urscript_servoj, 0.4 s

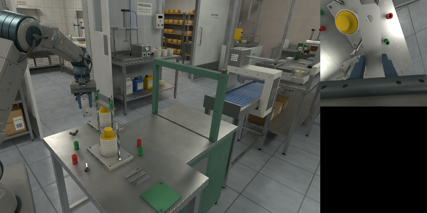R joints -23 26 22 94 -10 62 -29, 458 333 259, 0 1 -100, -97 22 0, 36. Torso joints 534. Base. Camera 196 -613 663, 55 73 -40, 81 -59 4
servoj([-0.4074, 0.4483, 0.3847, 1.6397, -0.1799, 1.0838, -0.5032])
rq_move(172)
set_torso([0.534])
set_base([0.000, 0.000, 0.0000])

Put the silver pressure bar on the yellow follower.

servoj([-0.1616, 0.3732, 0.4244, 1.7611, -0.1750, 1.0392, -1.0184])
rq_move(195)
set_base([0.000, 0.000, -0.0002])
